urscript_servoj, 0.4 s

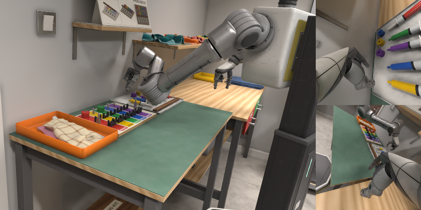R joints 98 80 -144 130 -33 0 99, 408 -223 129, 0 0 -100, 34 94 0, 47, tips 12 8 134, 16 94 136, 7 47 81, -11 43 71. L joints 36 29 -37 95 18 -72 9, 732 200 79, 19 32 -93, -86 52 0, 28, tips 14 -20 134, 16 -82 136, 7 -47 80, -11 -43 71. Torso joints 757. Base. Camera -400 1083 434, 68 -68 -29, -68 -73 11
servoj([1.7188, 1.4028, -2.5057, 2.2636, -0.5734, 0.0067, 1.7330]) # right
rq_move(141) # right
set_thumb([0.012, 0.008, 0.134]) # right
set_index([0.016, 0.094, 0.136]) # right
set_middle([0.007, 0.047, 0.081]) # right
set_ring([-0.011, 0.043, 0.071]) # right
servoj([0.6366, 0.5075, -0.6475, 1.6579, 0.3068, -1.2634, 0.1625]) # left
rq_move(185) # left
set_thumb([0.014, -0.020, 0.134]) # left
set_index([0.016, -0.082, 0.136]) # left
set_middle([0.007, -0.047, 0.080]) # left
set_ring([-0.011, -0.043, 0.071]) # left
set_torso([0.757])
set_base([0.000, 0.000, 0.0000])

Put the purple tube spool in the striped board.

servoj([1.7175, 1.4041, -2.5043, 2.2638, -0.5736, 0.0076, 1.7323]) # right
set_index([0.016, 0.093, 0.136]) # right
set_middle([0.007, 0.047, 0.080]) # right
set_ring([-0.011, 0.043, 0.072]) # right
servoj([0.7148, 0.3966, -0.6954, 1.5122, 0.2603, -1.2271, 0.1874]) # left
set_thumb([0.014, -0.021, 0.134]) # left
set_index([0.016, -0.081, 0.136]) # left
set_base([0.000, 0.000, -0.0005])
